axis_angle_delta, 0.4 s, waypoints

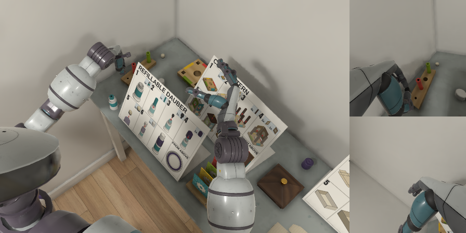R 662 -62 419, 24 97 7, 95 -25 17, 119, tips 21 -13 152, 30 130 154, 6 130 155. L 731 399 115, 15 -14 -98, -71 -71 0, 3, tips 24 -40 133, 27 -71 135, 9 -56 79. Base. Camera 74 -327 1191, 44 29 -85, 55 -83 0

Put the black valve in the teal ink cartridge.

right position: -0.1 0.0 0.0; thumb: 0.0 0.0 0.0; middle: 0.0 0.0 0.0
left position: -8.9 -2.2 2.4; rotation: -0.17 0.97 -0.17 0.4; gripper: 0.0; thumb: 0.1 -0.6 -0.2; index: 0.1 0.5 -0.2; middle: 0.0 0.0 -0.1
base: 0.0 0.0 0.0
